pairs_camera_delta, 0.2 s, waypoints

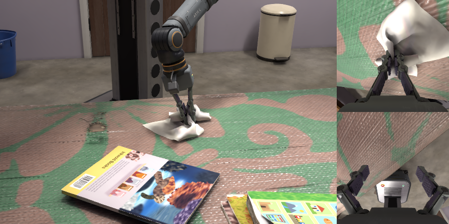R -546 -108 1167, -1 89 45, -81 -27 53, 106. L 58 15 1184, 27 88 39, -96 19 22, 5. Camera 565, 1 -89 -45

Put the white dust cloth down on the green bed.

R: position x=+0 y=+0 z=+0 | L: position x=-17 y=-3 z=+11 rotation rx=+0.4 ry=-0.2 rz=+0.0 grip=-1
